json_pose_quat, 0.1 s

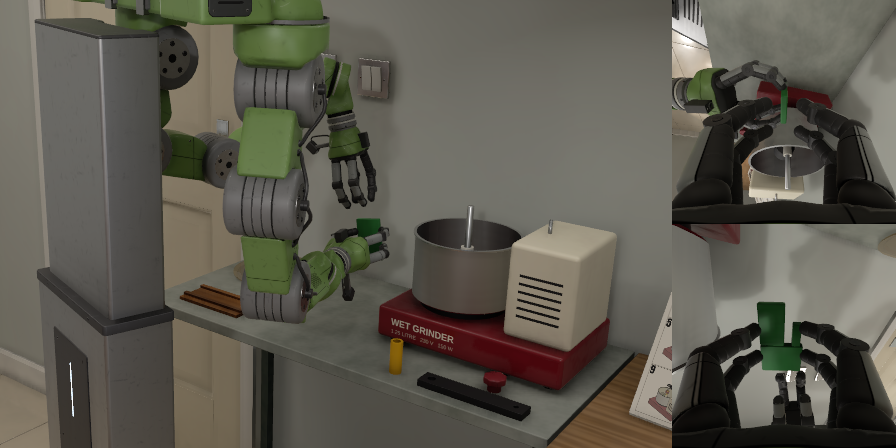R 516 121 184, 87 49 0, -48 86 -20, 41, tips 18 -32 146, 18 25 146, -18 27 145, -18 -34 146. L 511 149 269, 13 -24 -96, 87 49 0, 26, tips 19 21 147, 18 -21 147, -18 -21 147, -18 21 147. Base. Camera -639 -1288 784, 58 76 -30, 80 -60 3
{"right": {"position": [0.516, 0.121, 0.184], "rotation": [0.698, -0.246, 0.664, 0.108], "gripper": 0.041, "thumb": [0.018, -0.032, 0.146], "index": [0.018, 0.025, 0.146], "middle": [-0.018, 0.027, 0.145], "ring": [-0.018, -0.034, 0.146]}, "left": {"position": [0.511, 0.149, 0.269], "rotation": [0.120, 0.500, 0.855, -0.071], "gripper": 0.026, "thumb": [0.019, 0.021, 0.147], "index": [0.018, -0.021, 0.147], "middle": [-0.018, -0.021, 0.147], "ring": [-0.018, 0.021, 0.147]}, "base": [0.000, 0.000, 0.000]}

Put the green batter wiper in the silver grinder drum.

{"right": {"position": [0.517, 0.122, 0.186], "rotation": [0.698, -0.247, 0.664, 0.110], "gripper": 0.026, "thumb": [0.018, 0.004, 0.130], "index": [0.018, -0.023, 0.117], "middle": [-0.018, -0.021, 0.119], "ring": [-0.018, 0.015, 0.122]}, "left": {"rotation": [0.121, 0.500, 0.855, -0.070]}}
